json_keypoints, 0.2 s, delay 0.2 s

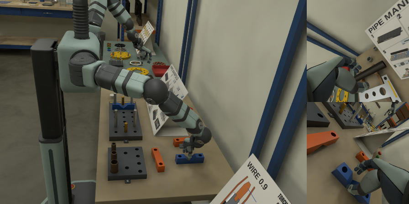R 529 -258 44, 0 0 -100, -1 100 0, 40, tips 12 13 105, 20 66 105, 5 66 106, -8 34 56. L 410 426 253, 0 0 -100, -91 -41 0, 37, tips 12 -14 104, 20 -65 105, 5 -64 105, -8 -34 55. Base. Camera 156 -1170 808, 18 87 -46, 98 -16 8
{"right": {"points": [528.5, -257.6, 163.8, 529.2, -287.8, 43.8, 528.8, -227.7, 43.8], "thumb": [12.1, 13.1, 104.6], "index": [20.2, 65.7, 105.2], "middle": [5.0, 66.0, 105.6], "ring": [-8.1, 33.9, 55.5]}, "left": {"points": [410.0, 426.1, 372.7, 383.8, 414.6, 252.7, 436.0, 438.1, 252.7], "thumb": [12.4, -14.4, 104.4], "index": [19.9, -64.7, 105.0], "middle": [5.5, -64.0, 105.3], "ring": [-8.3, -33.7, 55.1]}, "base": [0.0, 0.0, 0.000]}

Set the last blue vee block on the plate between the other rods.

{"right": {"points": [529.3, -257.4, 135.1, 530.0, -281.8, 15.1, 529.7, -233.1, 15.1], "thumb": [12.1, 19.1, 104.6], "index": [20.2, 60.7, 105.2], "middle": [4.9, 60.0, 105.6], "ring": [-8.1, 33.9, 54.7]}, "left": {"points": [410.9, 426.0, 372.5, 384.4, 414.4, 252.5, 436.9, 438.0, 252.5], "thumb": [12.4, -14.2, 104.4], "index": [19.9, -65.0, 104.9], "middle": [5.4, -64.6, 105.3], "ring": [-8.3, -33.6, 54.5]}}
